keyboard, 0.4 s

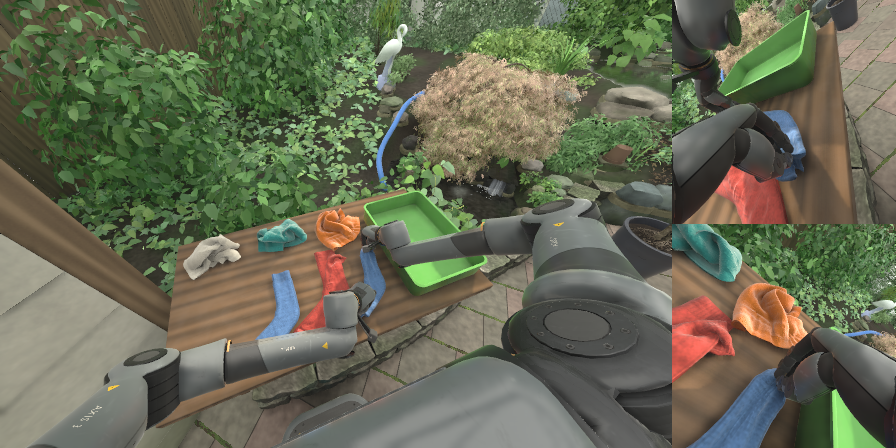R 121 693 515, 0 100 0, -33 0 94, 0, tips 17 45 121, 24 54 124, 6 56 123, -13 52 121. L 83 692 281, 0 100 1, -58 0 -81, 0, tips 17 -44 121, 24 -57 124, 6 -55 123, -13 -52 121. Base. Camera 747, 0 73 68, 100 0 0

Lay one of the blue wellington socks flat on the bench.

R> a4 r12 s2 thumb 0 1 -1 index 0 -1 -1 middle 0 -1 0 ring 0 -1 0 L> a3 r13 s1
